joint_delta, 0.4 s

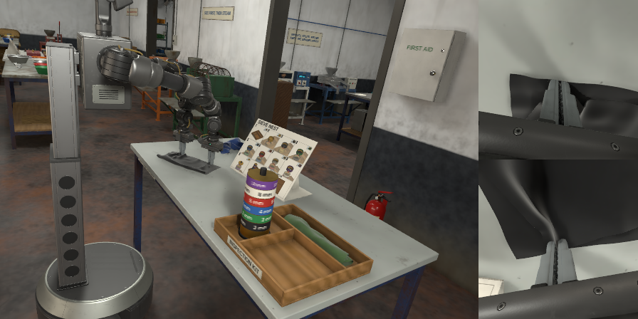R joints 78 -11 -125 47 -57 12 -56, 573 -15 15, 1 0 -100, -52 85 0, 2. L joints 81 16 -123 94 -55 -11 19, 466 153 15, 0 0 -100, 52 -85 0, 3. Torso joints 824. Base. Camera -119 -1567 654, 46 82 -34, 89 -45 12

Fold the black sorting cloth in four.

R499505497495503504493516 L498510498510503493498516 B500500500
